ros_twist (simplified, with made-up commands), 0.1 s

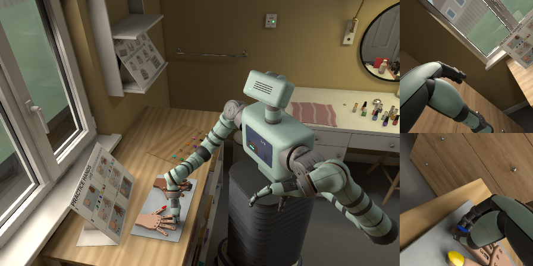R 491 -48 808, 1 2 -100, 46 89 2, 6, tips 13 29 104, 18 46 105, 3 48 105. L 355 364 1250, 38 -18 -91, -82 38 -42, 81, tips 13 10 103, 18 -89 104, 3 -90 105. Base. Camera 783 802 1930, -37 -73 -58, -88 47 -3

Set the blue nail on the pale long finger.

right_twist: {linear: {x: 0.004, y: 0.006, z: -0.001}, angular: {x: -0.03, y: 0.00, z: -0.08}}
right_gripper: {position: 0.003}
right_thumb: {thumb_x: 0.000, thumb_y: 0.000, thumb_z: 0.000}
right_index: {index_x: 0.000, index_y: 0.000, index_z: 0.000}
right_middle: {middle_x: 0.000, middle_y: 0.000, middle_z: 0.000}
left_twist: {linear: {x: 0.000, y: 0.000, z: 0.000}, angular: {x: 0.00, y: 0.00, z: 0.00}}
left_gripper: {position: 0.081}
left_thumb: {thumb_x: 0.000, thumb_y: 0.000, thumb_z: 0.000}
left_index: {index_x: 0.000, index_y: 0.000, index_z: 0.000}
left_middle: {middle_x: 0.000, middle_y: 0.000, middle_z: 0.000}
cmd_vel: {linear: {x: 0.000, y: 0.000}, angular: {z: 0.00}}
